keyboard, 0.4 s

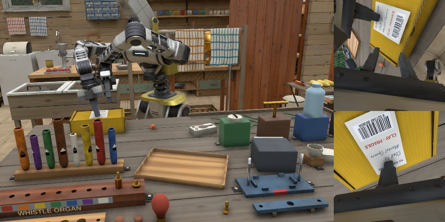R -318 380 1178, 19 98 -9, 98 -19 2, 0. L -284 340 1297, 20 74 -64, -11 67 74, 45. Base. Camera 469, -1 30 95, 100 2 0

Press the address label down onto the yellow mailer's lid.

R> a4 r5 w33 L> d73 r21 w17 i3 e3 j5 z16
